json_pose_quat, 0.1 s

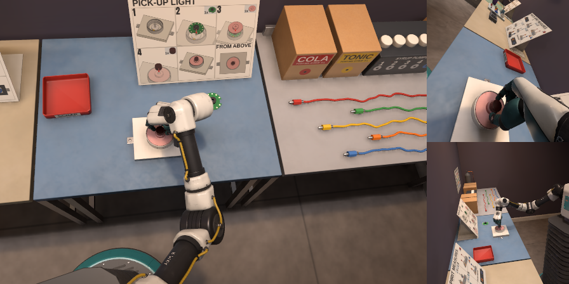R 502 -370 74, -1 0 -100, 56 83 -1, 18, tips 15 24 125, 15 70 126, 7 45 63, -10 41 57, -22 41 52. Base. Camera 82 -281 1075, 31 -22 -92, -32 -94 12
{"arm": {"position": [0.502, -0.370, 0.074], "rotation": [0.003, -0.292, -0.957, 0.003], "gripper": 0.018, "thumb": [0.015, 0.024, 0.125], "index": [0.015, 0.070, 0.126], "middle": [0.007, 0.045, 0.063], "ring": [-0.010, 0.041, 0.057], "little": [-0.022, 0.041, 0.052]}, "base": [0.000, 0.000, 0.000]}

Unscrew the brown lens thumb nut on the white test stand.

{"arm": {"position": [0.503, -0.370, 0.073], "rotation": [0.004, -0.496, -0.868, 0.001], "gripper": 0.020, "thumb": [0.015, 0.023, 0.125], "index": [0.015, 0.071, 0.126], "middle": [0.007, 0.044, 0.070], "ring": [-0.010, 0.040, 0.063], "little": [-0.021, 0.040, 0.056]}}
